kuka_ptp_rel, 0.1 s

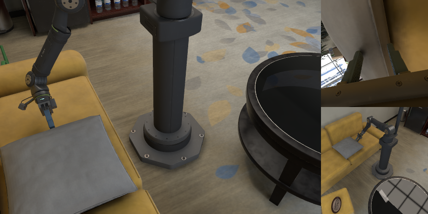R joints 99 102 43 -116 -71 -52, 114 -618 510, 86 0 -50, -50 0 -86, 50. Camera 1043 -589 1381, -65 34 -68, 45 89 1

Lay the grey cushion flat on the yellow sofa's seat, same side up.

PTP_REL {A1 0.91, A2 -1.71, A3 1.55, A4 -0.70, A5 -0.55, A6 -0.10}
